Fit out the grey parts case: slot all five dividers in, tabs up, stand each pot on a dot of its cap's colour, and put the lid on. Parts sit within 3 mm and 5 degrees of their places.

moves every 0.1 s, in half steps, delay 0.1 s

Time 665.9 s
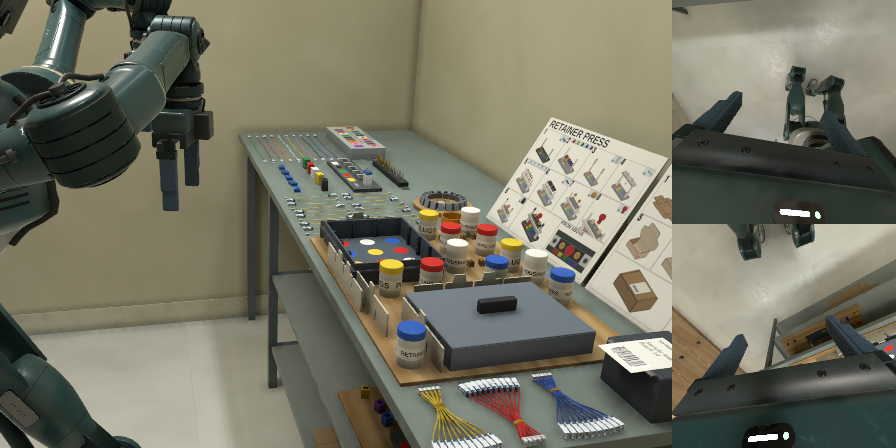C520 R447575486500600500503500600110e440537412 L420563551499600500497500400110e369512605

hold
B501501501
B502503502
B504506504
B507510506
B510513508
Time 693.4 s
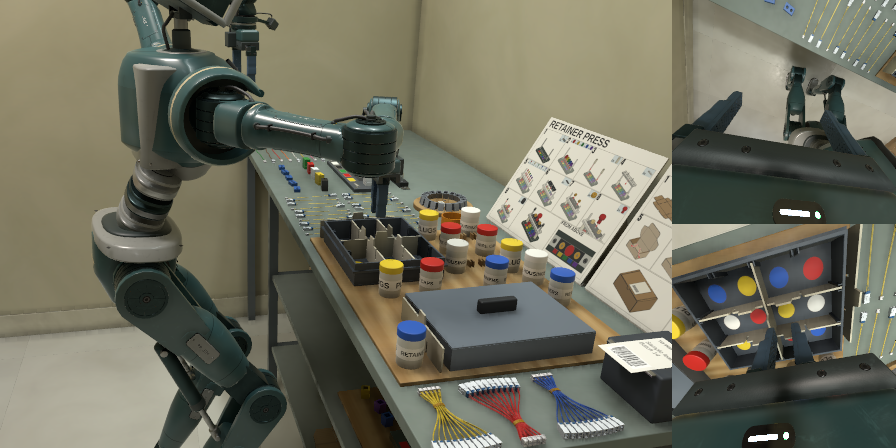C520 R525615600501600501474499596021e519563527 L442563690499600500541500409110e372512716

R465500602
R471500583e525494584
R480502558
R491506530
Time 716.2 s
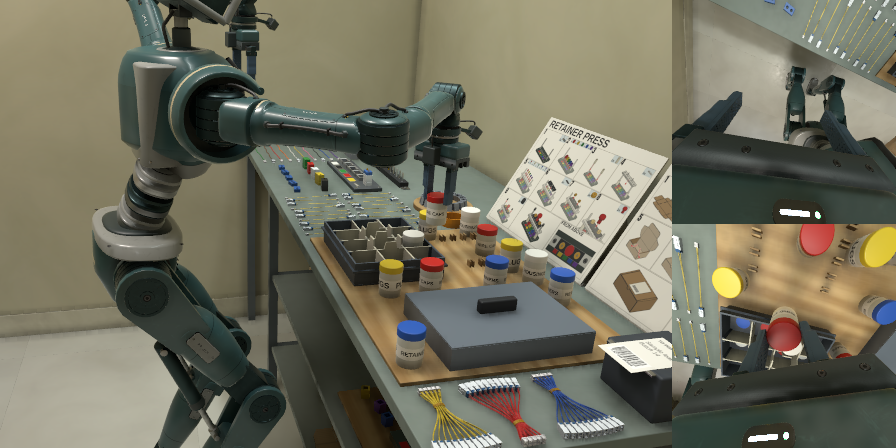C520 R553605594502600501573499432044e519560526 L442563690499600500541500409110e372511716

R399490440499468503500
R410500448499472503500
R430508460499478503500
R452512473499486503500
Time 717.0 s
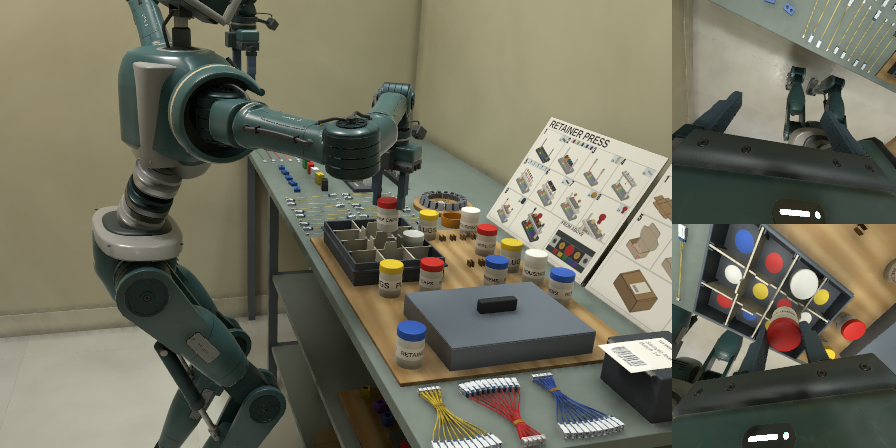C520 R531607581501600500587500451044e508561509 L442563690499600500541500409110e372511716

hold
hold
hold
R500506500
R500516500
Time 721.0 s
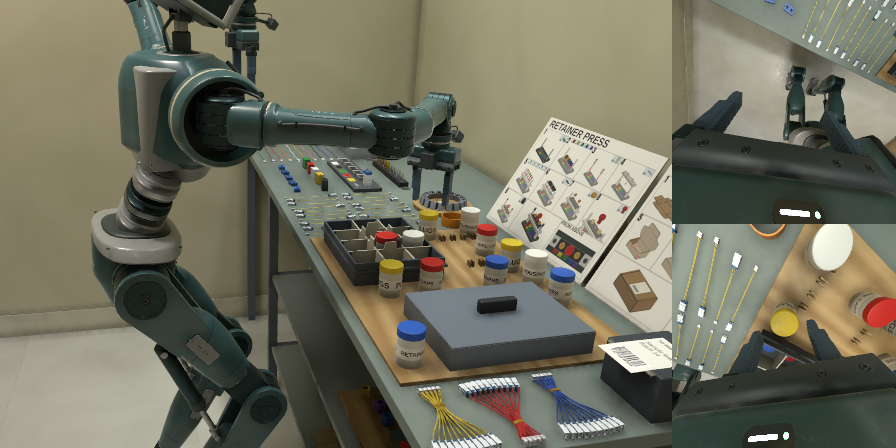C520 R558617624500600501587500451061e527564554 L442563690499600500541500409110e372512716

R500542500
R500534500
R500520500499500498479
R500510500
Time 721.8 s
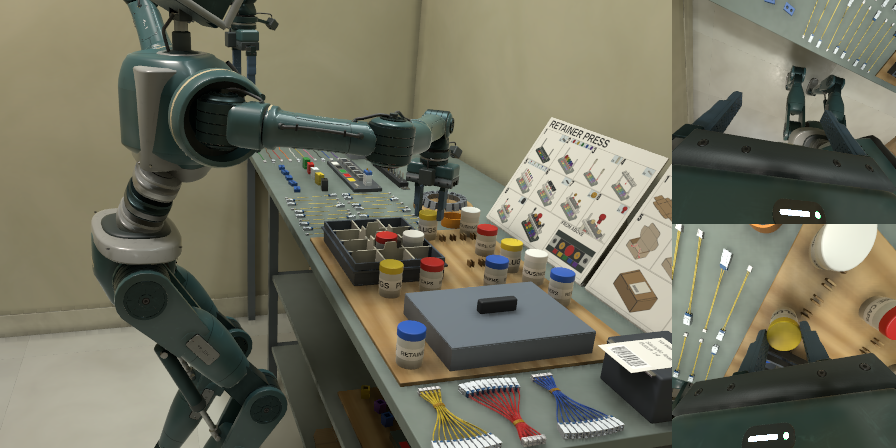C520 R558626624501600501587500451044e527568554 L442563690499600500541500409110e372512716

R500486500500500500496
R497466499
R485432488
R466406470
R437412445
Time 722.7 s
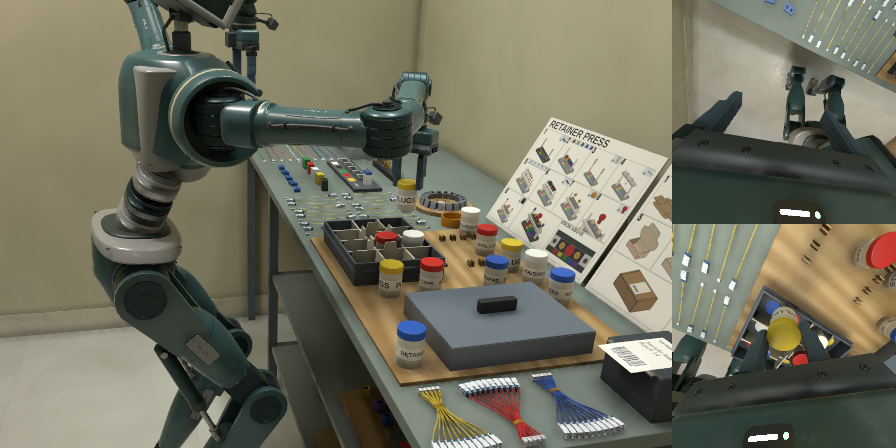C520 R538604605502600501587499451043e520559529 L442563690499600500541500409110e372513716

R439508448e472498442
R465514471
R485516488
R495512496
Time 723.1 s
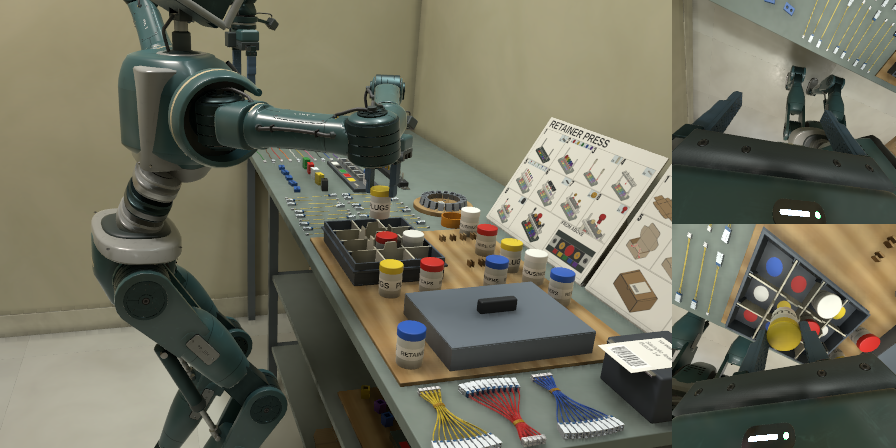C520 R527606596501600501587500451043e516560521 L442563690499600500541500409110e372512716

hold
hold
hold
hold
R500506500
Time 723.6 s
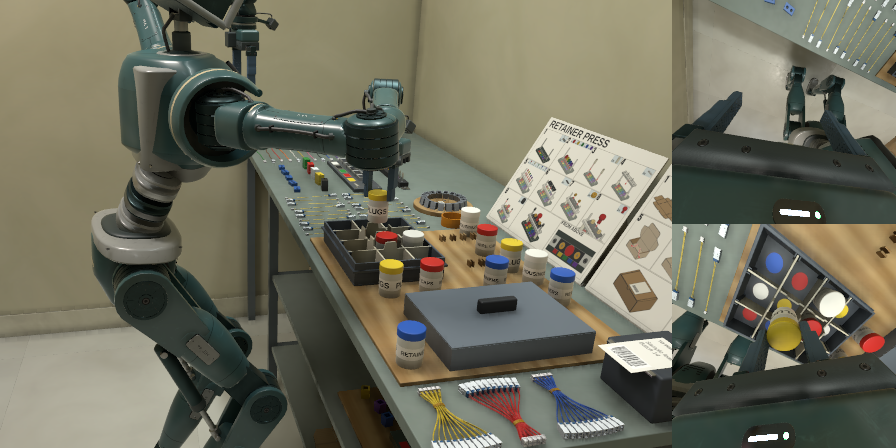C520 R527607595501600501587500451043e516560521 L442563690499600500541500409110e372512716

R500514500
R500532500
R500550500
R500558500
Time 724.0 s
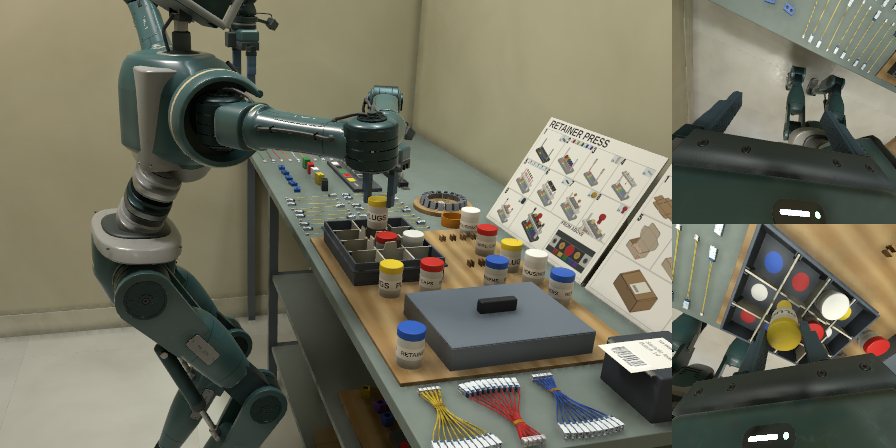C520 R527613596501600500587500451043e516562520 L442563690499600500541500409110e372512716

R500556500
R500550500
R500538500
R500522500
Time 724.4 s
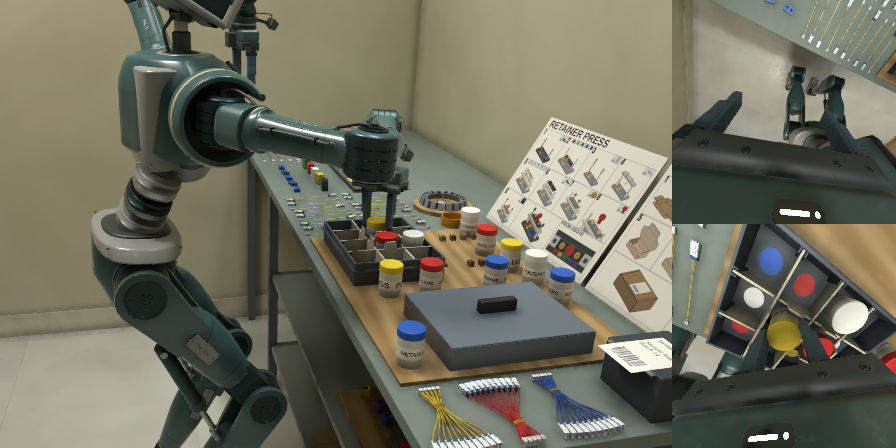C520 R527623596501600500587500451043e516566520 L442563690499600500541500409110e372512716

R500510500500500500511
hold
hold
hold
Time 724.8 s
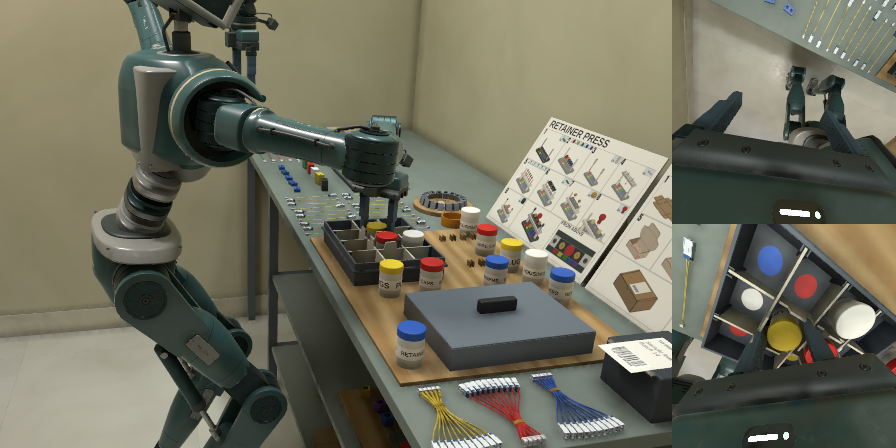C520 R527625596501600501587500451054e516567520 L442563690499600500541500409110e372512716

R500500500
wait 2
R500484500
R499466498500500500507
R503450494
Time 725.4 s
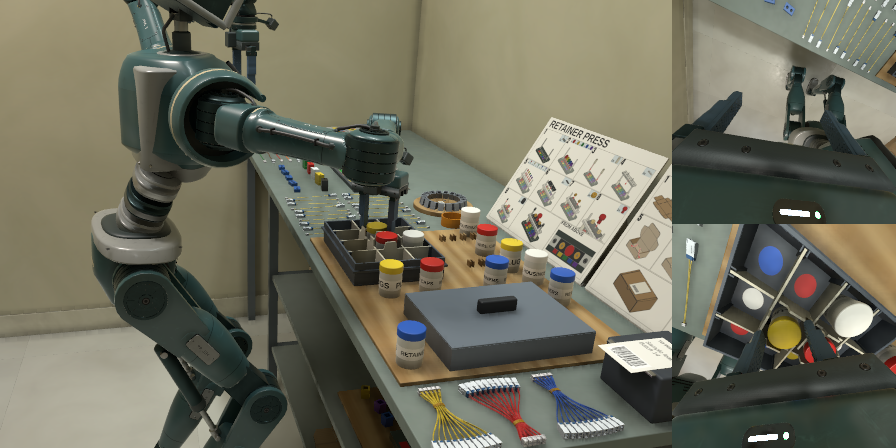C520 R527623596500600501587500451054e516567520 L442563690499600500541500409110e372512716

R509446482
R527462452
R545486418
R558498391
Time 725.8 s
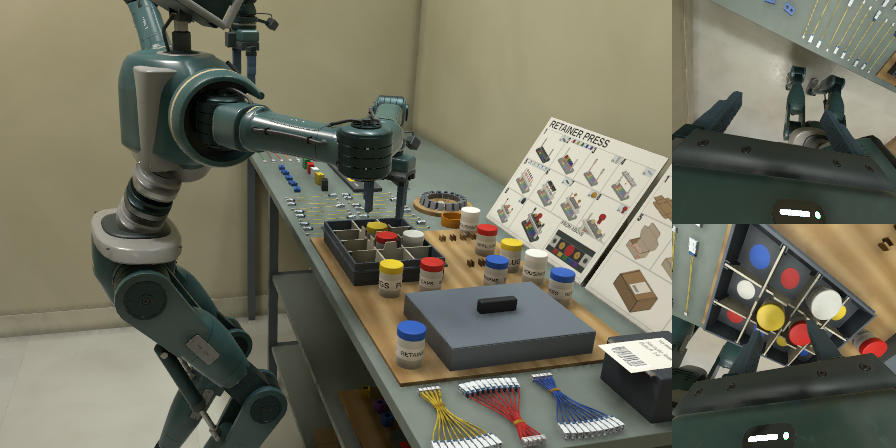C520 R532614585501600501587500451061e511563512 L442563690499600500541500409110e372513716

R563500379
R563500379
R562500385
R550504409
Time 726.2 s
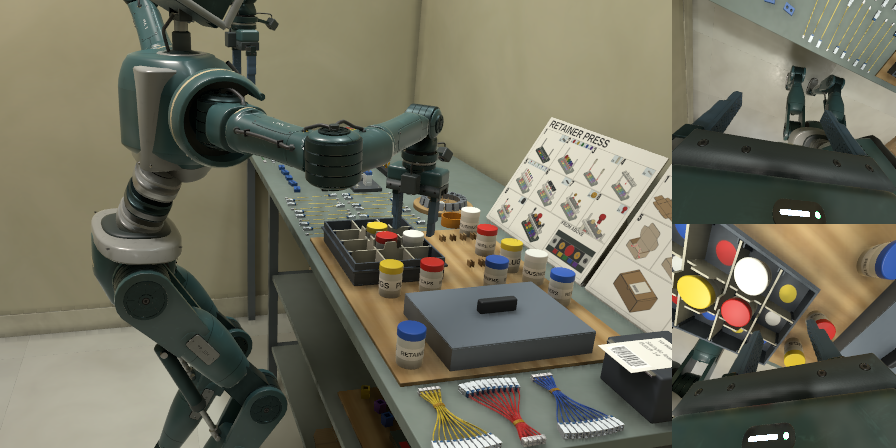C520 R544614563500600501587500450061e501563502 L442563690499600500541500409110e372513716

R536508431
R519512463
R508512485
R502508499
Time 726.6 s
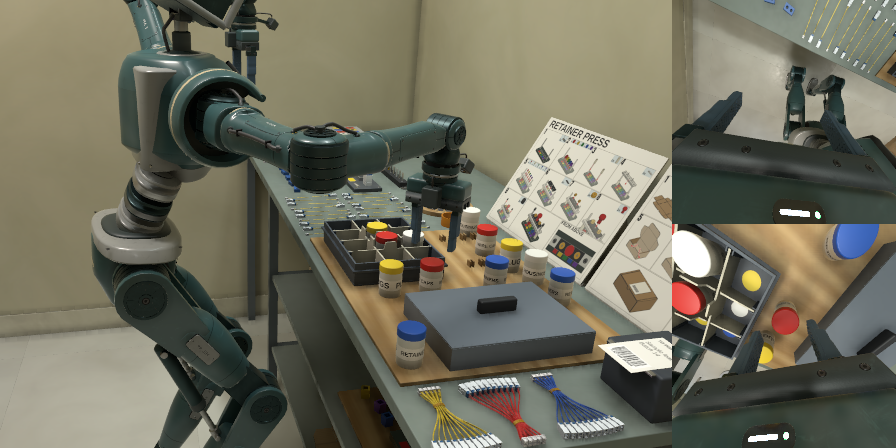C520 R551616550500600501587500451061e496563497 L442563690499600500541500409110e372513716

R501504502
hold
R500500500
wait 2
R500508500
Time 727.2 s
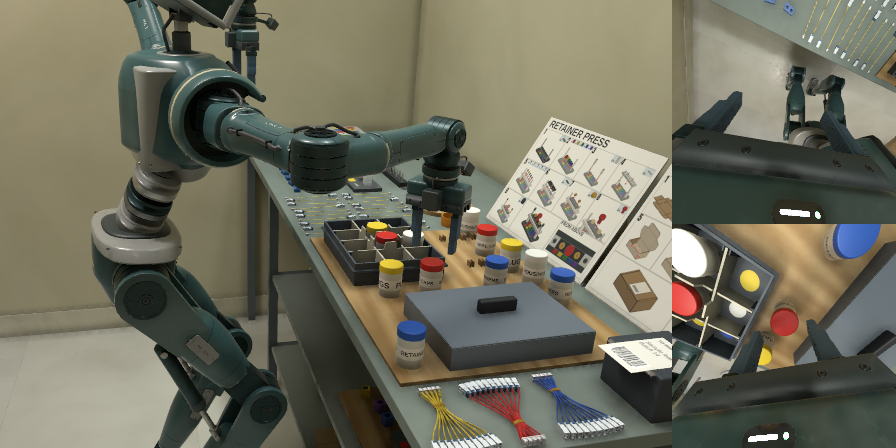C520 R551617550501600501587500451061e496563498 L442563690499600500541500409110e372512716

R500520500
R500536500
R500542500
R500534500
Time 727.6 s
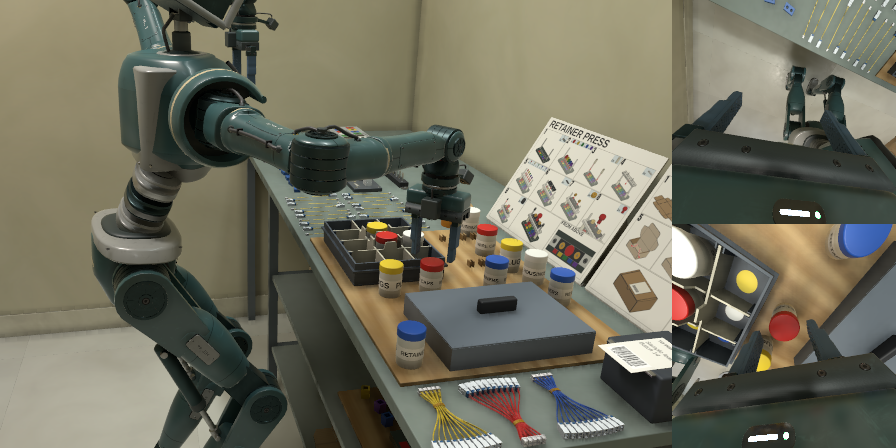C520 R551623550501600501587500451061e496564498 L442563690499600500541500409110e372512716

R500522500500500500479
R500510500
R500506500
hold
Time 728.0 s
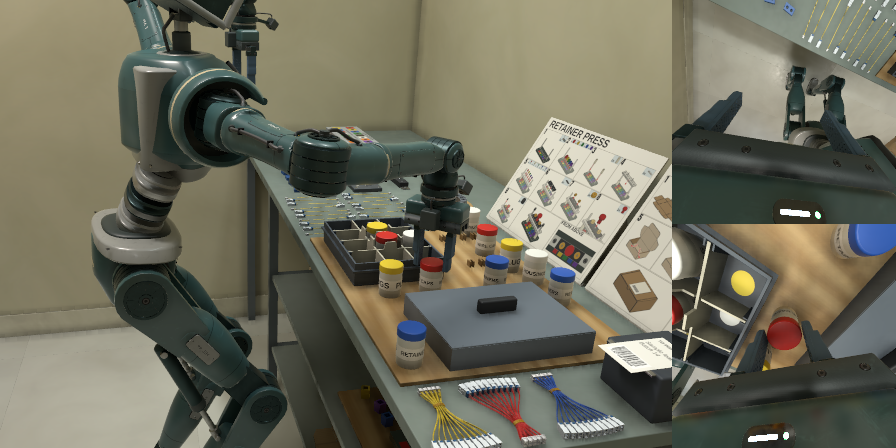C520 R551626550501600501587500451044e496565498 L442563690499600500541500409110e372512716

R500504500
hold
R500504500500500500496
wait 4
R500488500
R500470500
R499434507e500482500 Le500500500
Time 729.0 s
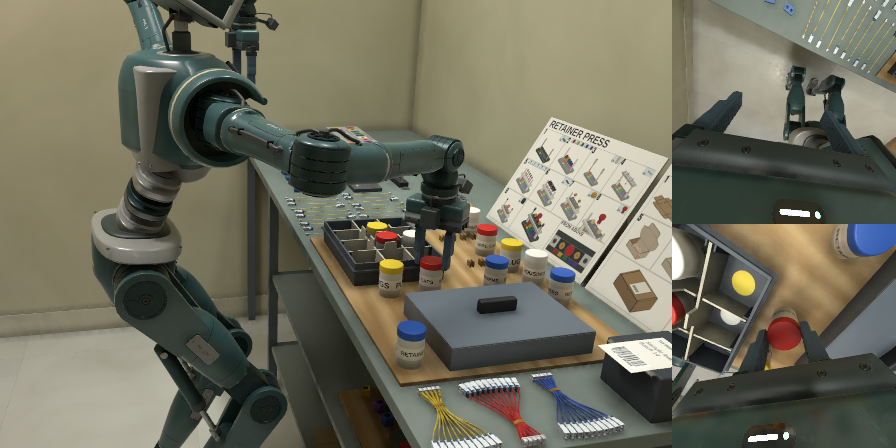C520 R551623550501600501587500451044e496564498 L442563690499600500541500409110e372513716

R497408520
R489408553500502500500
R481430589500506500500
R478460618500506500500
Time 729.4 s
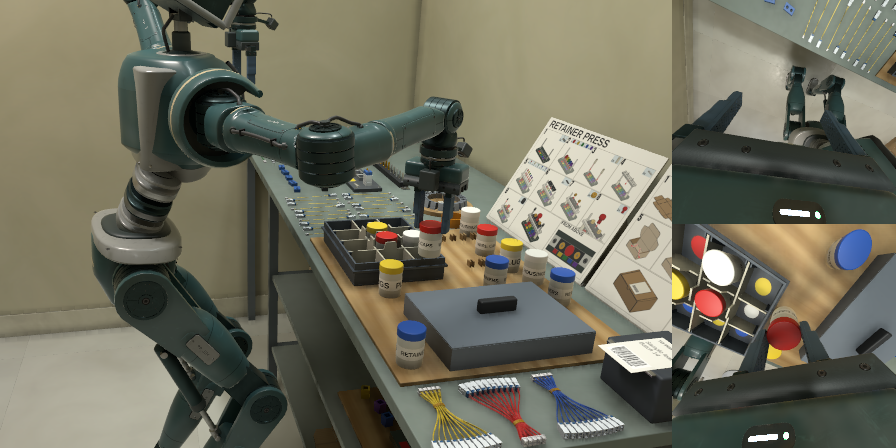C520 R549607558501600501586499449044e498561500 L442563690499600500541500409110e372513716

R474484633501506502500
R475498635501506502500
R476502627500506500500e559492584
R479506603500506500500e544492572
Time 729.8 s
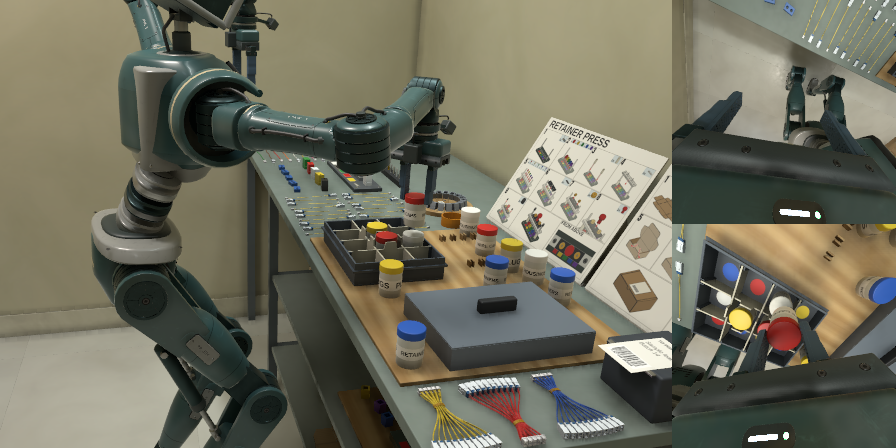C520 R543603589500600500584500445044e516560519 L442562690499600500541500409110e372512716

R485510571
R491514539502502499500
R497514515502502499500
R500510504
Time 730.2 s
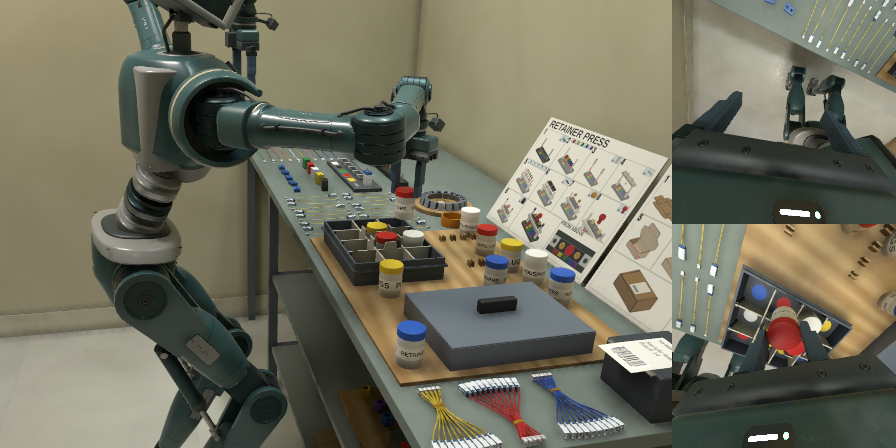C520 R541606599501600501582500443044e520560527 L442563690499600500541500409110e372513716

hold
hold
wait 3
R500506500
R500514500
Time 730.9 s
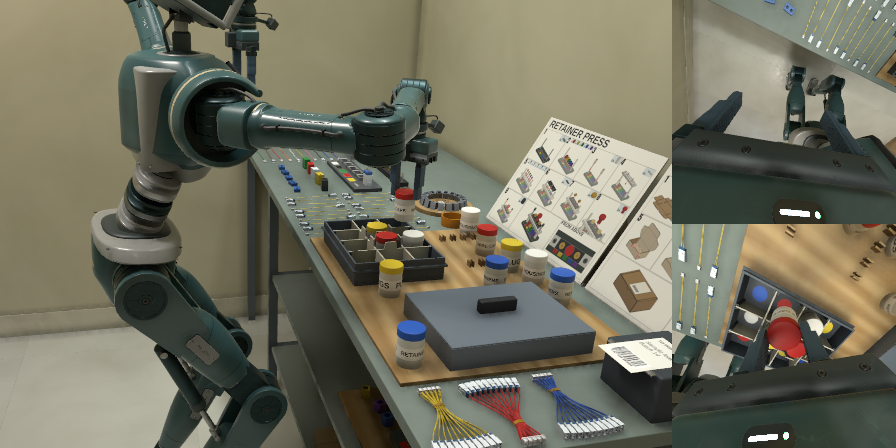C520 R541607600501600501582500443044e520560527 L442563690499600500541500409110e372513716

R499532498
R499548498
R500558500
R500558500
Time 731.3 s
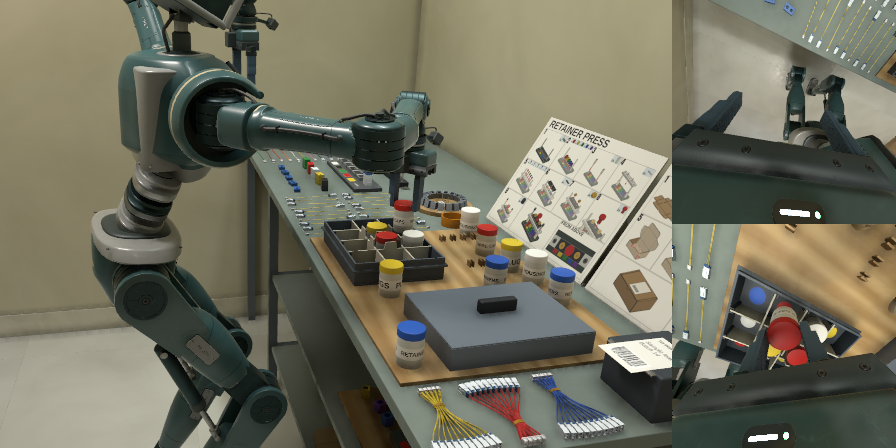C520 R541614599501600501582500443044e519563526 L442563690499600500541500409110e372513716

R500550500
R500536500
R500522500
R500510500500500500510
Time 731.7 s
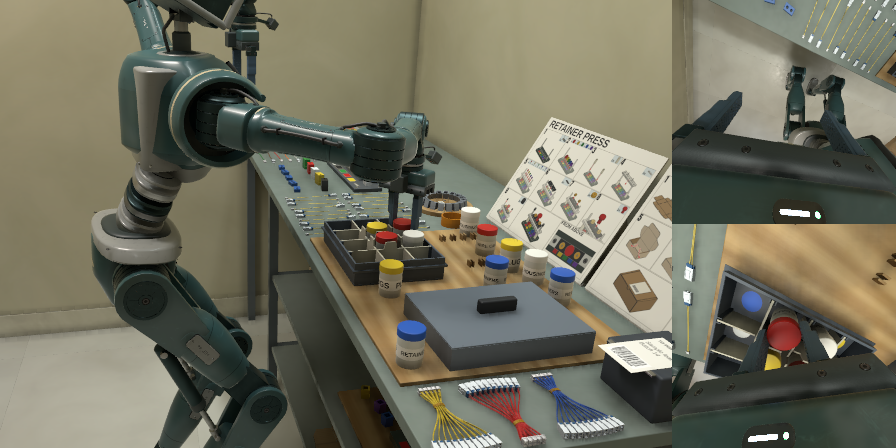C520 R541625599501600501582500443044e519567526 L442563690499600500541500409110e372513716

hold
hold
R500500500
hold
hold
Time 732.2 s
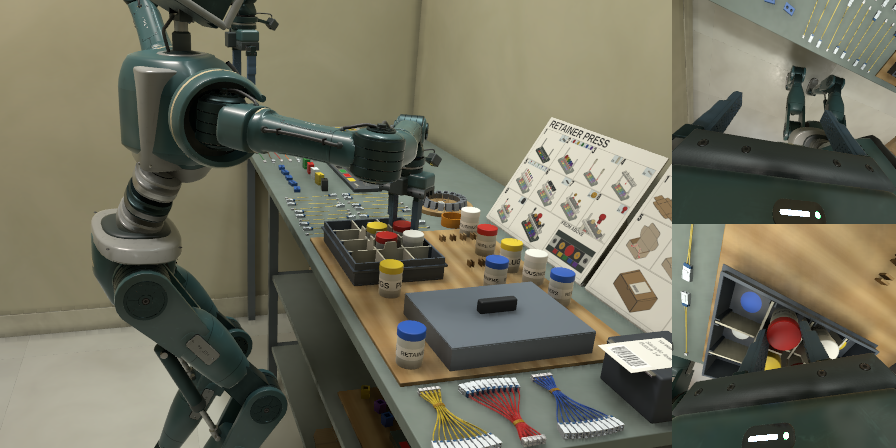C520 R541625599501600501582500443044e519567526 L442563690499600500541500409110e372513716

hold
hold
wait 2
R500486500
R502468499500500500507
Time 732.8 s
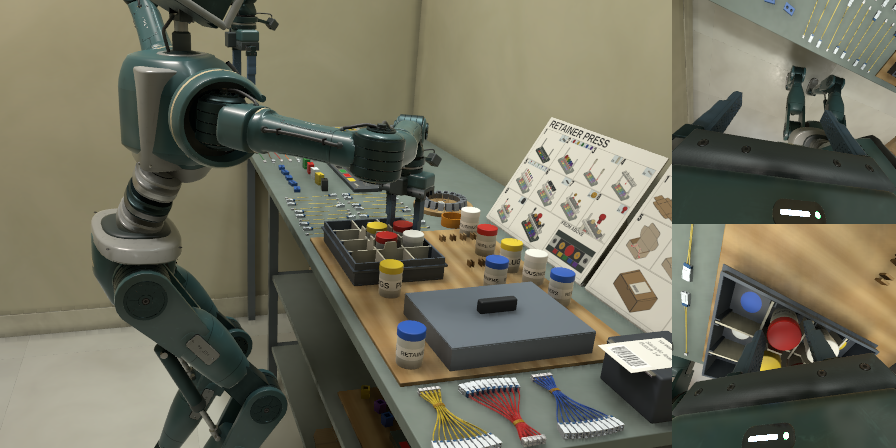C520 R541625599501600501582500443054e519567526 L442563690499600500541500409110e372513716

R503452496
R509446491
R531460468
R556482444498502501500e488486472
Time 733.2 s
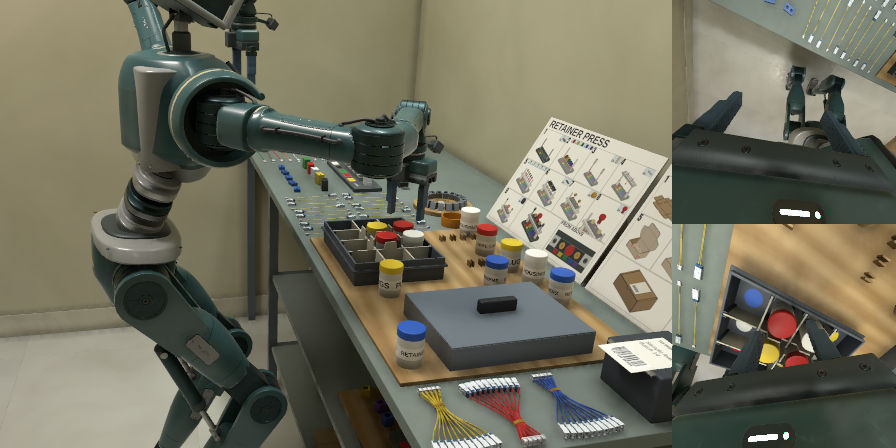C520 R543615598501600501582500443061e518563525 L442563690499600500541500409110e372513716

R578496421
R588500409500502500500
R593500402500504500500
R594500404
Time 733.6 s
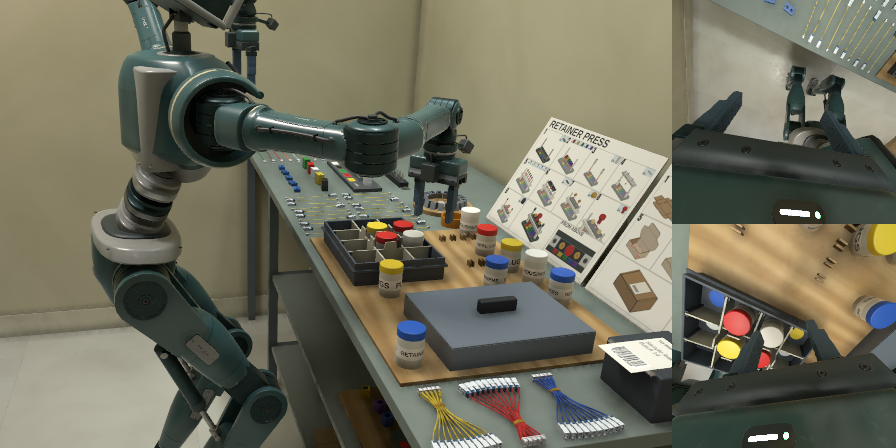C520 R560613580500600501581500442061e515563518 L442563690499600500541500409110e372513716

R592502407499502498500
R582502415499502498500
R566506432
R546510454499502498500
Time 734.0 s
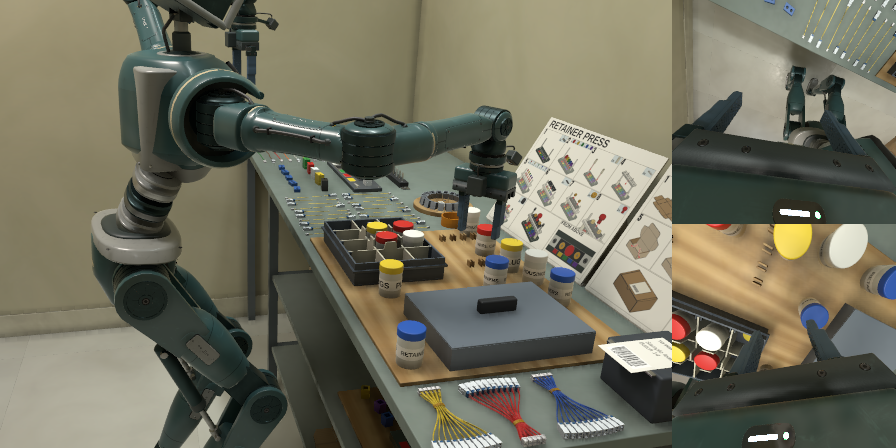C520 R578613561500600501580500440061e515563519 L442563690499600500541500409110e372513716

R526514475
R511514492
hold
hold
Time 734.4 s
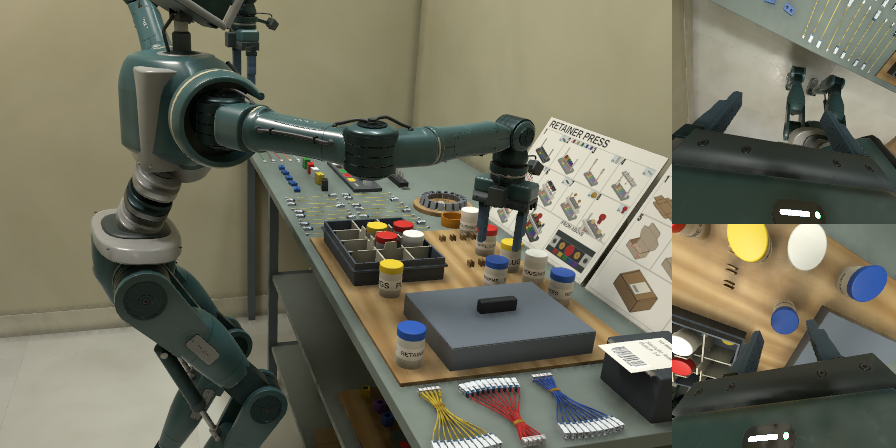C520 R583616556501600501580500440061e516564520 L442563690499600500541500409110e372513716

R500500500
hold
hold
R500508500
R501520502
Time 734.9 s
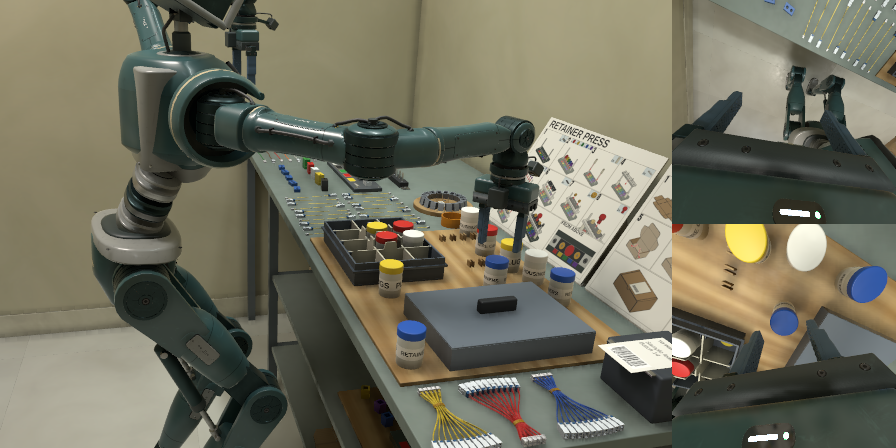C520 R583617556501600500580499440061e516564520 L442563690499600500541500409110e372513716

R501534502
R500542500
R499534498
R500522500500500500479
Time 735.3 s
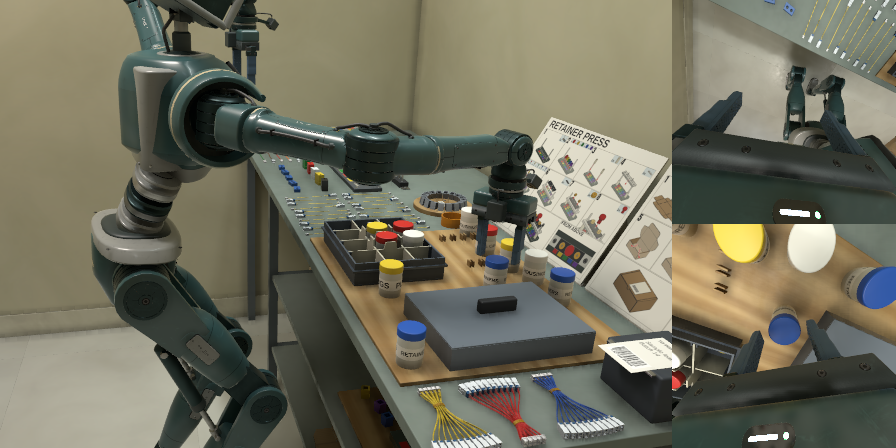C520 R583624556501600500580500440061e516567520 L442563690499600500541500409110e372513716

R500510500
R500506500
R500504500
hold
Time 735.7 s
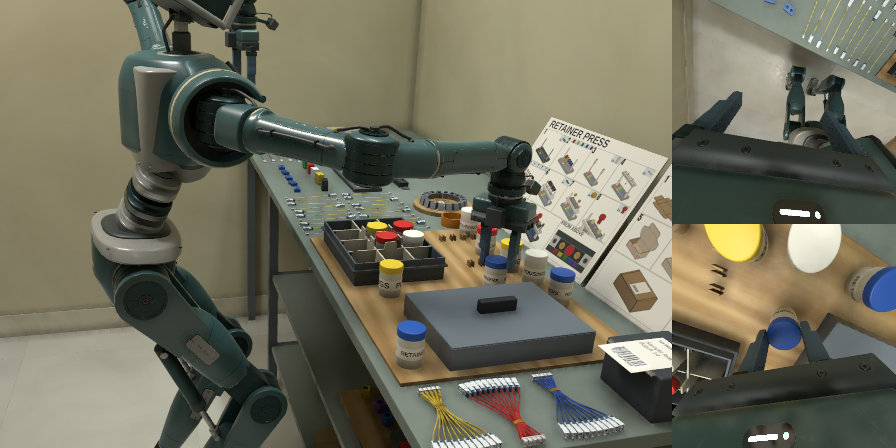C520 R583626556501600501580499440044e516567521 L442563690499600500541500409110e372513716

hold
R500490500
R498472501
R488440506e497472490
R470412516
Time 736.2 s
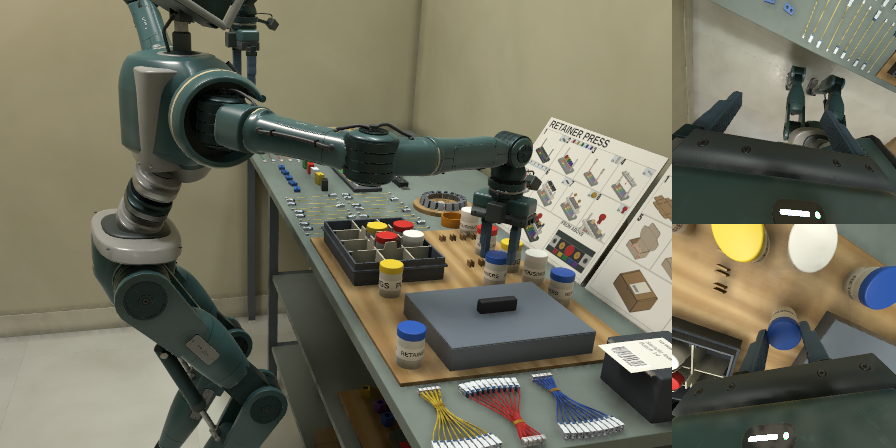C520 R582619557501600500580499440044e516564520 L442563690499600500541500409110e372513716

R438408532
R409424545501502502500
R388452554
R381478557501502502500
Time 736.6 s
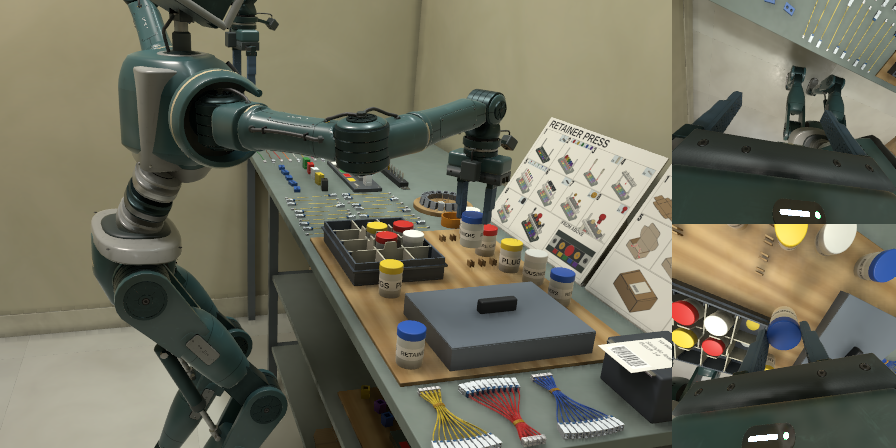C520 R565604565501600501579499439044e511560512 L442563690499600500541500409110e372513716

R378492561
R378498561499504503500
R377502562
R377502562501502502500e505494506
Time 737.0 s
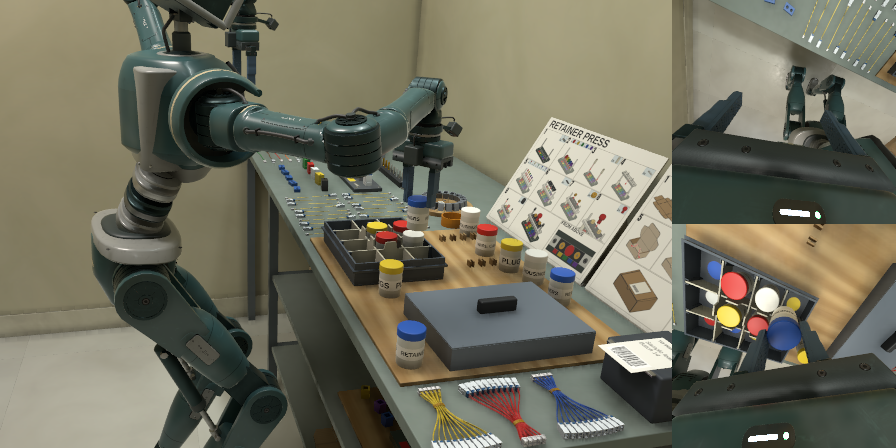C520 R539603578501600500578499437044e509560510 L442563690499600500541500409110e372513716

R382502559e512490514
R394502553501502502500
R417510543
R440516531501502502500
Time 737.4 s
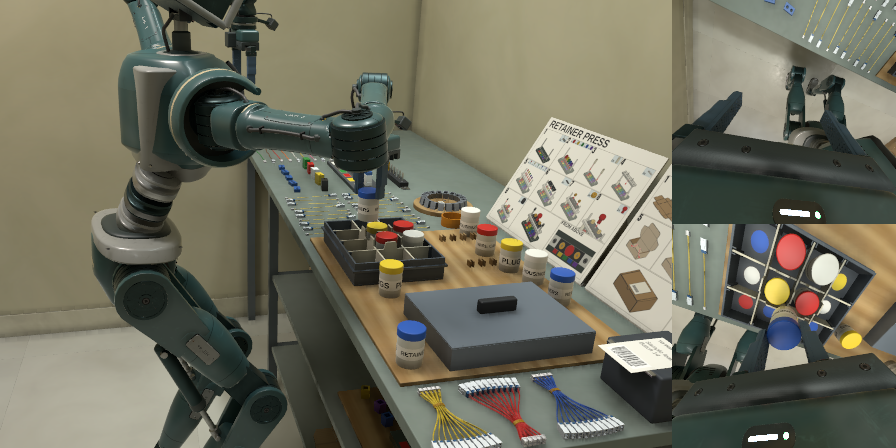C520 R519603588502600500577499437044e511558513 L442563690499600500541500409110e372512716

R466518518
R486514507
R496508502
hold
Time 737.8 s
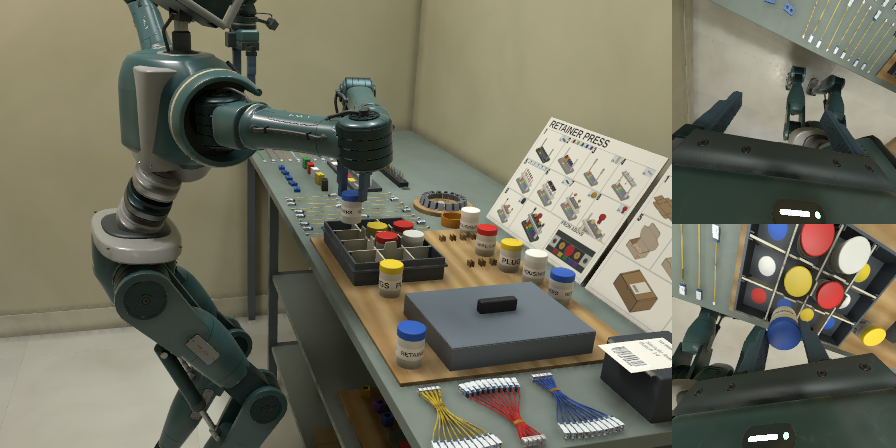C520 R512607592501600501577500436044e513559516 L442563690499600500541500409110e372512716

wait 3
R500506500
R500514500
R500532500
R500550500
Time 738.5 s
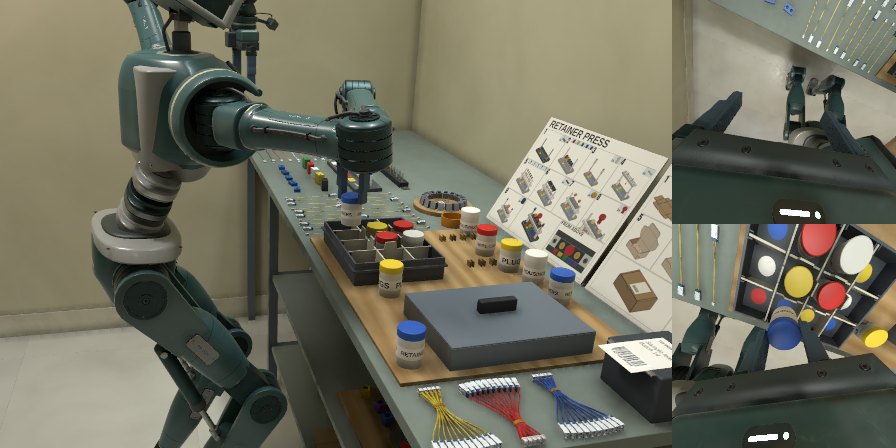C520 R512609592501600501577500436044e513561516 L442563690499600500541500409110e372512716

R500558500
R500556500
R500548500
R500536500
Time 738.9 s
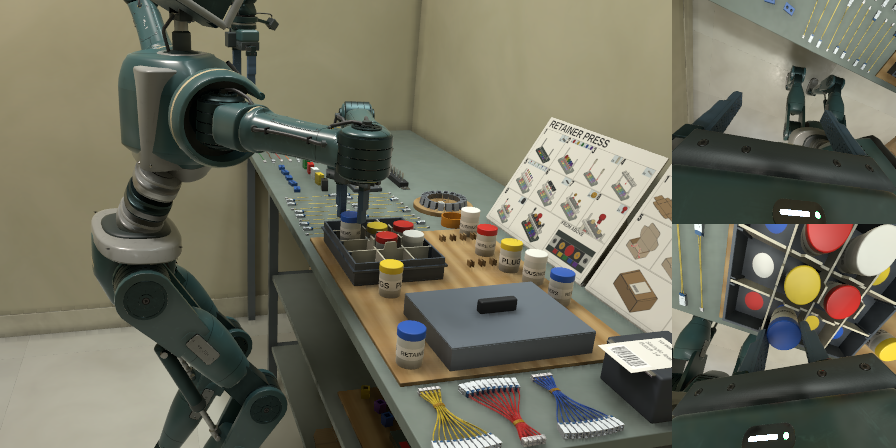C520 R513621592501600500577500436044e513566516 L442563690499600500541500409110e372512716

R500522500
R500510500500500500511
hold
hold
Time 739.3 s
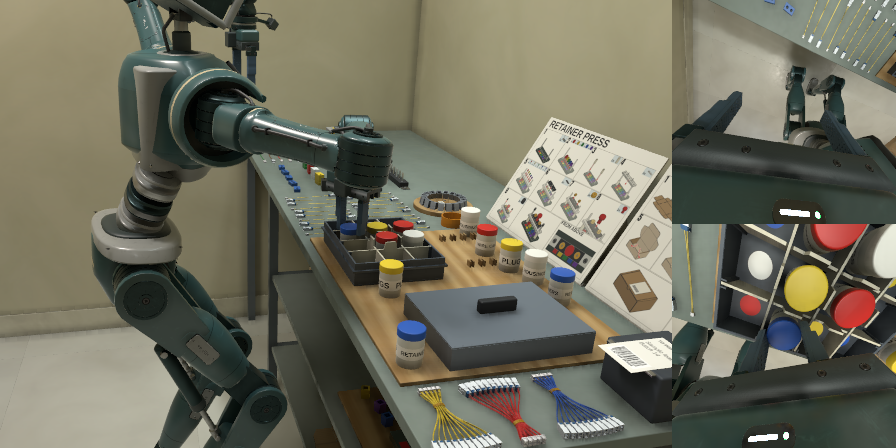C520 R513625592501600500577500436050e513567516 L442563690499600500541500409110e372512716

hold
hold
hold
R500484500
R499468498500500500507
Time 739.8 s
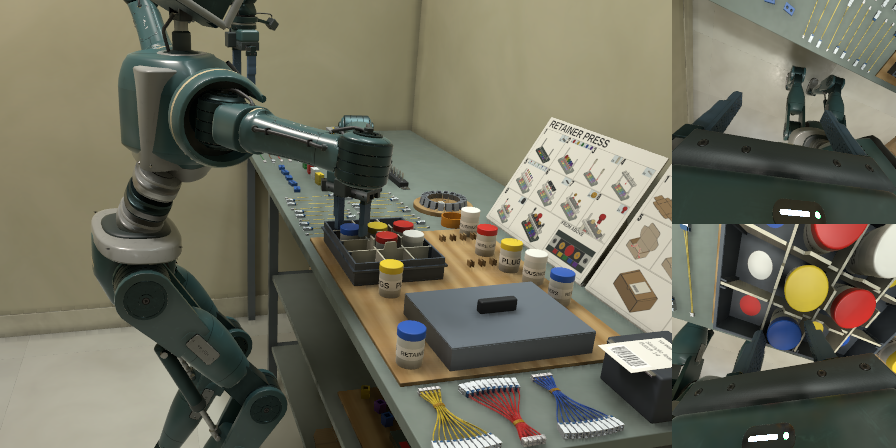C520 R513625592501600500577500436055e513567516 L442563690499600500541500409110e372512716

R502452495e496474493 Le502500499
R507448483
R520464451500498500500
R534486417
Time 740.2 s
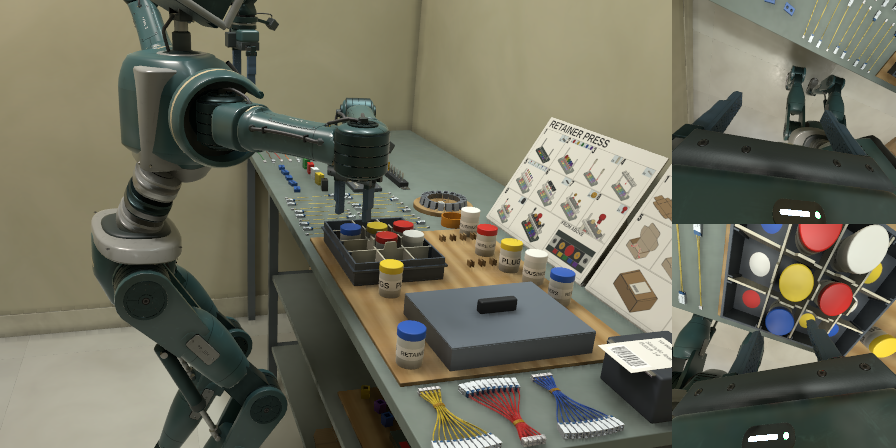C520 R514615589501600501577500436062e512563514 L442563690499600500541500409110e372512716

R545496391500498500500
R553500376500496500500
R552500374498496501500
R548502380498496501500
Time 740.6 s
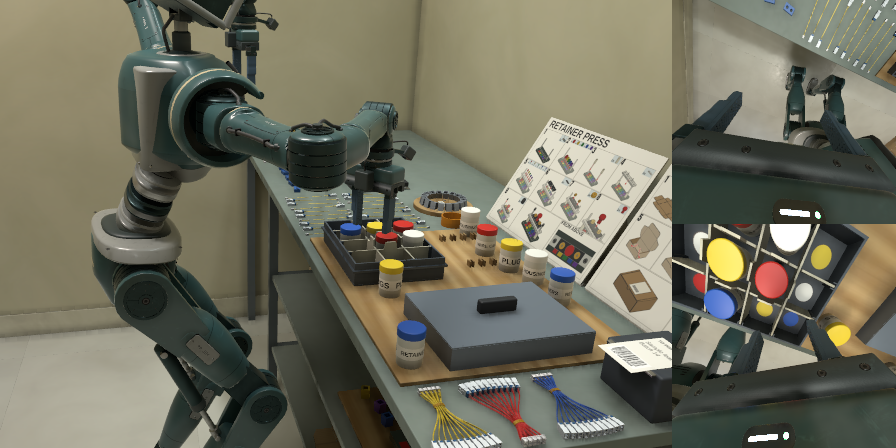C520 R525614562500600501579500438062e490562494 L442563690499600500541500409110e372513716

R538504404
R528506432499498498500
R516510465
R508512485
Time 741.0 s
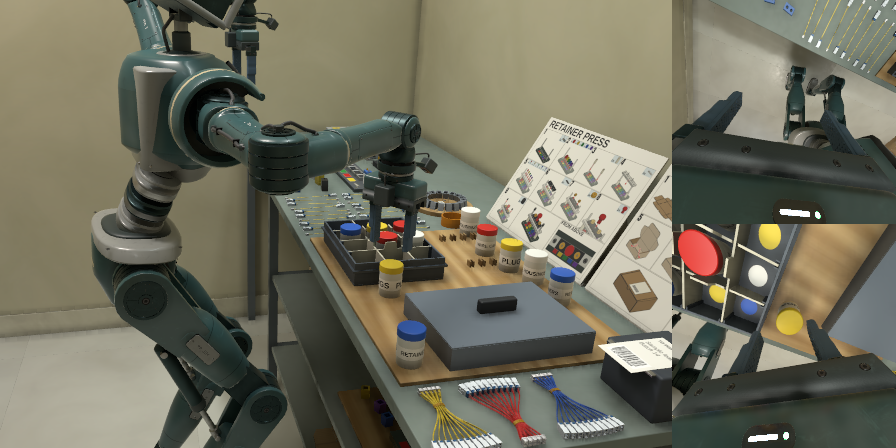C520 R531615546501600501580500439062e480562489 L442563690499600500541500409110e372513716

R503510496
hold
hold
R500500500
hold
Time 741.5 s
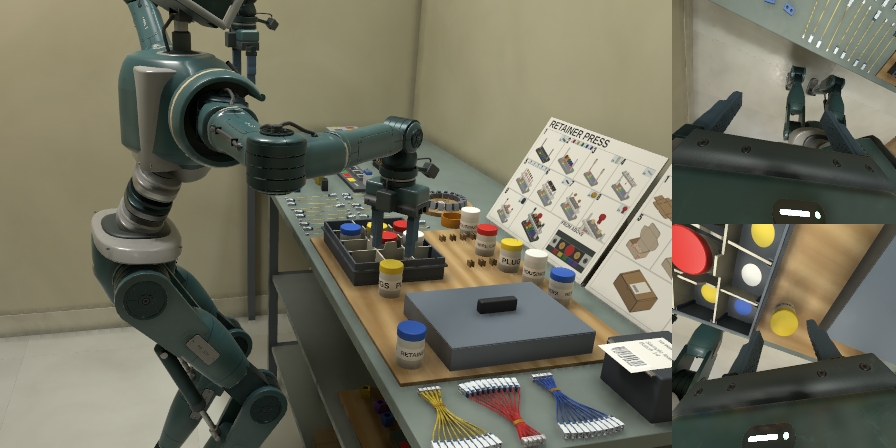C520 R531617545501600500580499440062e480562489 L442563690499600500541500409110e372513716

hold
R500508500
R500520500
R500534500
R500542500
R500534500
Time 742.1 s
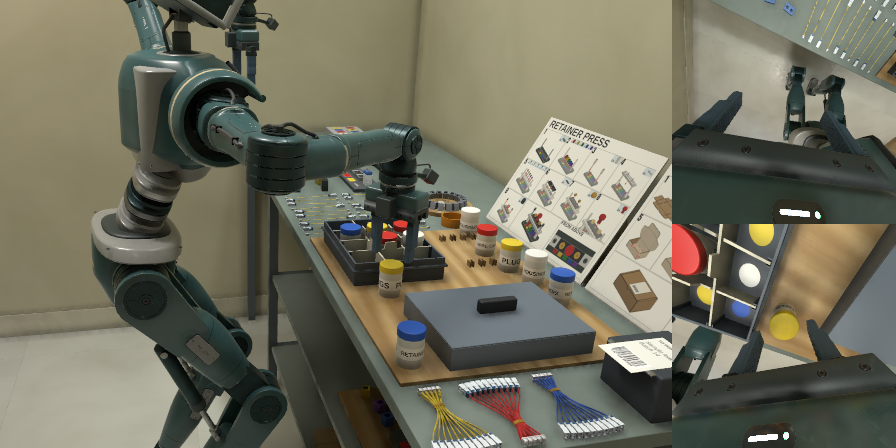C520 R531622545501600500580499439062e481562489 L442563690499600500541500409110e372513716

R500520500500500500479
R500510500
R500506500
R500504500
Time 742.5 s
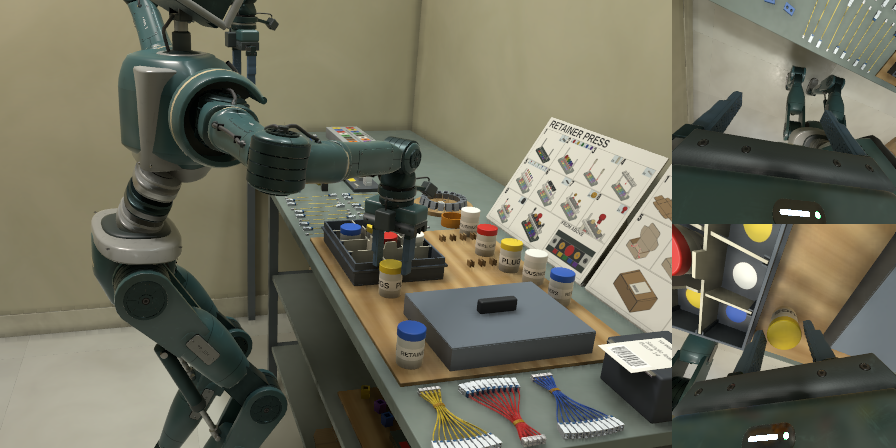C520 R531626545501600500580500439048e481562489 L442563690499600500541500409110e372513716

hold
hold
R500488500500500500496
R498468501
R497434506
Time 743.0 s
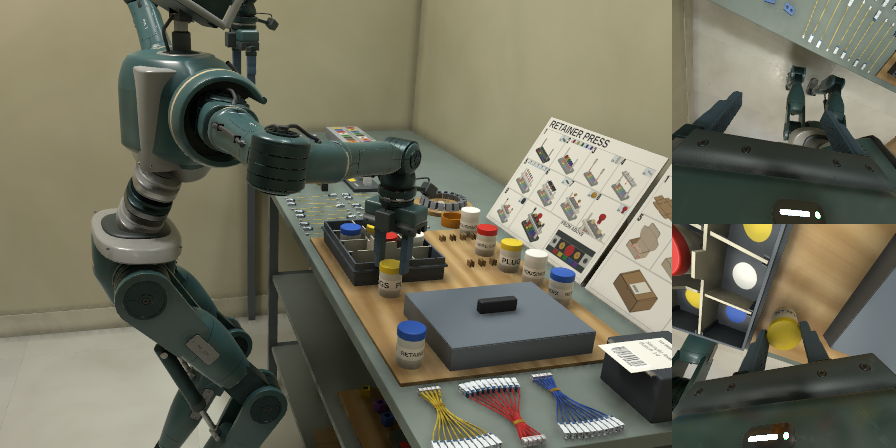C520 R531625545501600500580500439043e481562489 L442563690499600500541500409110e372513716

R493410517500498500500
R478412550
R462434583500496500500
R451462605
